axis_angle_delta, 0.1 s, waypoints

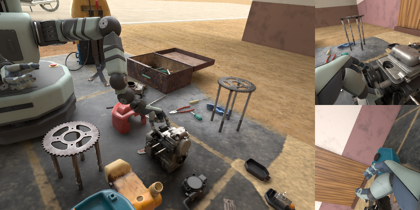R 473 111 422, 48 83 29, 86 -37 -37, 34, tips 13 16 105, 19 63 105, 6 62 105, -9 34 55. L 555 521 146, 65 11 -75, 17 -98 0, 40, tips 12 -2 104, 12 -73 106, 5 -37 55, -8 -35 48. Camera 1103 145 646, -73 46 -51, 50 86 6

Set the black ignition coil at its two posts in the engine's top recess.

right position: 0.1 0.0 0.0; gripper: 3.3; thumb: 0.0 -0.1 0.0; index: 0.0 0.0 0.0; middle: 0.0 0.0 0.0; ring: 0.0 0.0 -0.1
left position: 0.0 0.0 0.0; rotation: 0.67 -0.70 0.26 0.2; gripper: 4.8; thumb: 0.1 0.5 0.0; index: 0.0 -0.8 -0.1; middle: 0.0 0.0 0.5; ring: 0.0 0.0 0.6
